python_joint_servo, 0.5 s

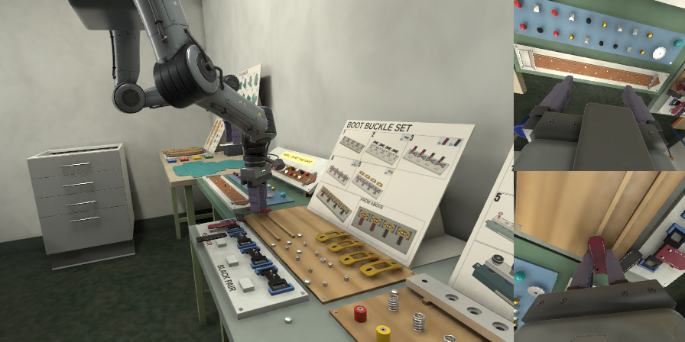R joints 9 13 -48 76 -43 -66 -40, 319 -58 838, 0 1 -100, -79 -61 0, 27. L joints -13 -2 9 113 3 -100 -12, 351 303 1003, 0 0 -100, 0 -100 0, 94. Torso joints 674. Base. Camera 28 -944 1130, 31 93 -20, 94 -33 -7
right.servo_j([0.165, 0.230, -0.835, 1.320, -0.749, -1.153, -0.698])
right.gripper.move(0.027)
left.servo_j([-0.225, -0.028, 0.159, 1.970, 0.049, -1.744, -0.210])
left.gripper.move(0.094)
torso.move(0.674)
base.move(0.000, 0.000, 0.000)

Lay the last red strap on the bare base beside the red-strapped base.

right.servo_j([-0.105, 0.256, -0.614, 1.554, -0.518, -1.280, -0.274])
right.gripper.move(0.018)
left.servo_j([-0.225, -0.028, 0.158, 1.970, 0.049, -1.744, -0.209])
